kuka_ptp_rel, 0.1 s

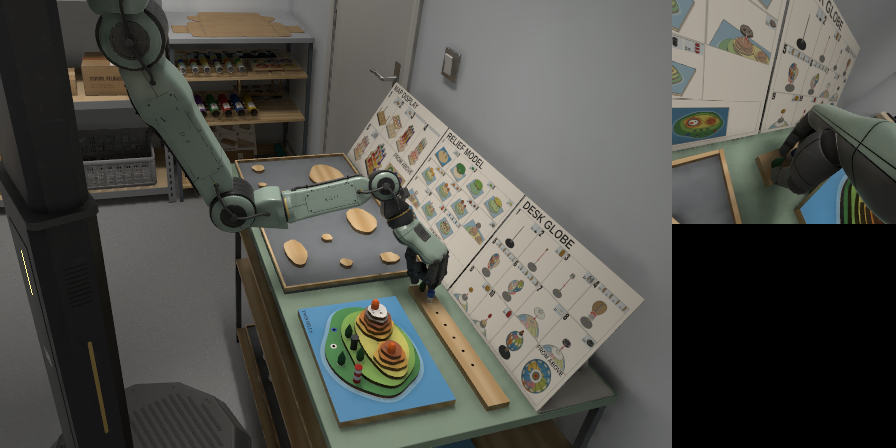R joints 28 20 84 -27 -74 44, 597 -358 46, 2 -5 -100, 33 -94 5, 12, tips 19 35 149, 20 78 150, 8 52 89, -14 49 79. Torso joints 680. Base. Camera -315 -1066 904, 55 64 -54, 79 -61 8

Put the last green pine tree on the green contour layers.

PTP_REL {A1 0.00, A2 0.01, A3 -0.35, A4 -0.05, A5 0.30, A6 0.16}
